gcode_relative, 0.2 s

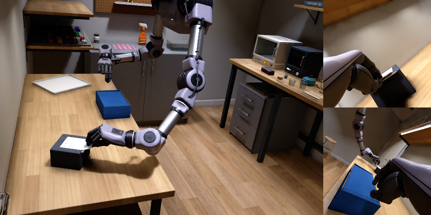R 348 -119 948, 9 52 -85, 14 84 53, 12, tips 15 33 125, 22 60 125, 5 60 125, -11 40 66, -27 38 59. L 515 465 906, 67 -31 -67, -61 28 -74, 0, tips 15 -41 123, 21 -53 125, 5 -55 125, -11 -40 61, -27 -38 56. Base. Camera 652 1407 1485, -36 -84 -40, -93 34 11

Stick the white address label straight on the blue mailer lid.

T1 G91 G1 X0.0 Y0.0 Z0.0 A0.0 B0.0 C0.0 S12.3
T1 M100 (ring) 0.0 0.0 1.1
T2 M100 (ring) -0.1 -1.0 -2.8
T2 M100 (little) 0.0 0.0 -1.0
